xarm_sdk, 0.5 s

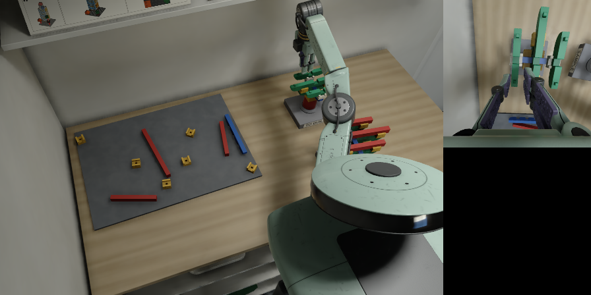R 846 -277 229, 1 -14 -99, -100 -7 0, 25. Base. Camera -95 398 1250, 54 -20 -81, -33 -94 1
arm.set_servo_cartesian([845.8, -276.6, 229.5, 179.8, -7.8, -86.2])
arm.set_gripper_position(178)
base.move(0.0, 0.0, 0.0)

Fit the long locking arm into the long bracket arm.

arm.set_servo_cartesian([804.0, -198.2, 228.8, 178.1, -6.1, -67.4])
arm.set_gripper_position(214)
